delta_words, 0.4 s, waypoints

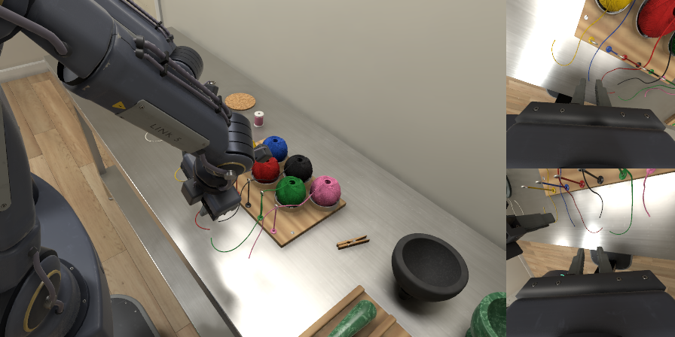R -84 494 432, -26 91 33, 55 42 -72, 23. L -114 518 563, 3 100 -4, 84 -4 -54, 18. Camera 609, 2 68 73, 100 -3 0

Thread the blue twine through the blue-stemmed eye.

R right 53 up 20 away 14 tipaway 4 tipleft 3 L left 2 down 23 near 3 tipaway 2 tipleft 1
